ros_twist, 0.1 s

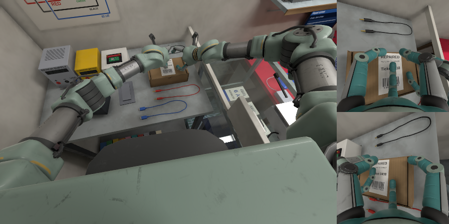R 689 -174 106, 67 37 -64, -30 -66 -69, 75, tips 0 -46 147, 39 23 146, -39 22 146. L 702 -91 114, 72 -28 -63, 31 -69 65, 34, tips 0 25 147, 22 -12 147, -22 -13 147. Base. Head -10 62. Camera 91 -12 650, 45 -8 -89, -17 -99 0

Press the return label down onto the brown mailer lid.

right_twist: {linear: {x: 0.000, y: 0.000, z: 0.000}, angular: {x: 0.00, y: 0.00, z: 0.00}}
right_gripper: {position: 0.076}
right_thumb: {thumb_x: 0.000, thumb_y: 0.000, thumb_z: 0.000}
right_index: {index_x: 0.000, index_y: 0.000, index_z: 0.000}
right_middle: {middle_x: 0.000, middle_y: 0.000, middle_z: 0.000}
left_twist: {linear: {x: 0.012, y: -0.008, z: -0.052}, angular: {x: 0.00, y: 0.00, z: 0.00}}
left_gripper: {position: 0.034}
left_thumb: {thumb_x: 0.000, thumb_y: 0.000, thumb_z: 0.000}
left_index: {index_x: 0.000, index_y: 0.000, index_z: 0.000}
left_middle: {middle_x: 0.000, middle_y: 0.000, middle_z: 0.000}
cmd_vel: {linear: {x: 0.000, y: 0.000}, angular: {z: 0.00}}
head: {pan: 0.00, tilt: 0.00}
